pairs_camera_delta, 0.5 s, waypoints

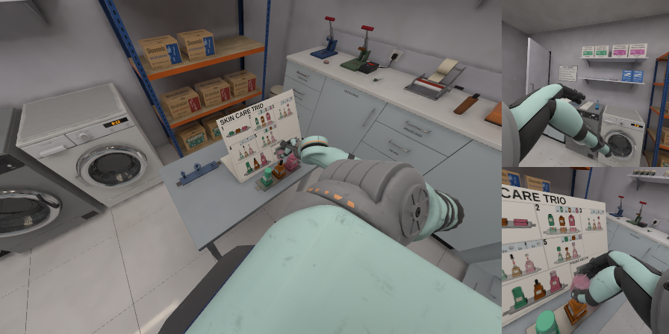R 124 -56 677, -49 39 78, 37 -72 59, 23, tips 13 21 104, 20 56 105, 5 57 105. L -518 289 4, -9 -40 91, 91 35 24, 81, tips 13 10 103, 18 -89 104, 3 -89 105. Base. Head -49 51. Camera 657, 0 -63 -78

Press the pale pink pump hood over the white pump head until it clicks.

R: position x=+73 y=-38 z=+38 rotation rx=-0.3 ry=+10.4 rz=+12.7 grip=-14 thumb thumb_x=+1 thumb_y=+17 thumb_z=-5 index index_x=-1 index_y=-9 index_z=-2 middle middle_x=+0 middle_y=-9 middle_z=-3 | L: position x=+0 y=+0 z=+0 rotation rx=-0.1 ry=+0.0 rz=+0.0 | base forward=+0 left=+0 turn_left=+0.0 | head pan=+0.1 tilt=+0.0
